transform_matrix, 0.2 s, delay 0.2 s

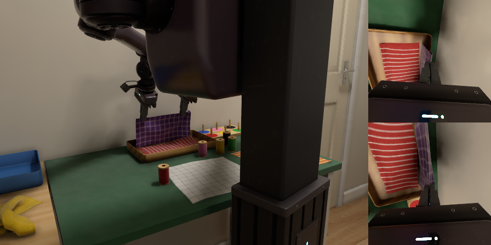R 548 -322 910, 33 -7 -94, 92 -18 34, 2. L 586 -146 911, 34 -6 -94, 92 -19 34, 2. Base. Camera -370 459 1164, 74 -63 -24, -66 -76 -2
right matrix: 0.194 0.922 0.334 0.548 0.981 -0.183 -0.066 -0.322 0.000 0.340 -0.940 0.910; gripper: 0.002
left matrix: 0.198 0.920 0.339 0.586 0.980 -0.189 -0.061 -0.146 0.008 0.344 -0.939 0.911; gripper: 0.002
base: 0.000 0.000 0.000

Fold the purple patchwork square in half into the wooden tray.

right matrix: 0.195 0.922 0.335 0.526 0.981 -0.184 -0.066 -0.318 0.001 0.342 -0.940 0.892; gripper: 0.000
left matrix: 0.198 0.919 0.340 0.565 0.980 -0.189 -0.061 -0.141 0.008 0.345 -0.939 0.893; gripper: 0.000
